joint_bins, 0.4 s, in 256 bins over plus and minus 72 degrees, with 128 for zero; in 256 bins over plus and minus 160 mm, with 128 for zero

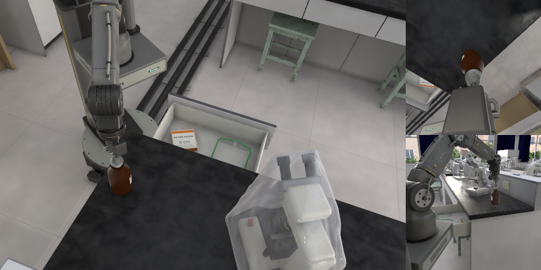R joints 22 36 -10 79 9 51 -34, 594 -290 345, 23 -12 -97, -2 -99 12, 0. Torso joints 435. Camera 1066 -475 1094, -43 46 -78, 64 76 9

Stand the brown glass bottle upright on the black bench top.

130 141 128 106 129 135 130 0 128
